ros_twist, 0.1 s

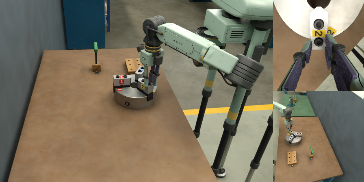R 502 78 954, 0 0 -100, -87 -50 0, 26. Base. Camera 745 1013 1544, -16 -82 -55, -99 16 5

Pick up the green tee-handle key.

twist: {linear: {x: 0.002, y: -0.010, z: 0.130}, angular: {x: 0.00, y: 0.00, z: 0.00}}
gripper: {position: 0.036}
cmd_vel: {linear: {x: 0.000, y: 0.000}, angular: {z: 0.00}}
